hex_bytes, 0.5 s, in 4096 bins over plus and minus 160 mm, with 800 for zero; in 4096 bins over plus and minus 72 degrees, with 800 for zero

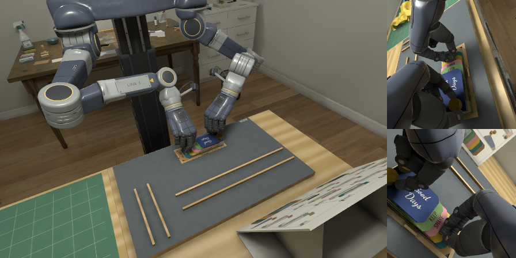R -58 526 578, -9 99 -5, 56 1 -83, 0, tips 14 41 124, 23 48 124, 6 49 125, -10 43 58, -21 41 52. L 44 507 639, 1 100 0, 74 0 67, 9, tips 15 -30 125, 15 -64 125, 6 -44 74, -10 -40 66, -22 -39 60. Base. Camera 571, -4 61 79, 100 6 0

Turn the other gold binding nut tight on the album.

800800800800800800FFF8008008008008008008008008008008008008008008008088038037FD80287FFFF83067275A84195975F8018037E18017FC7E280E7FF7DE800800800
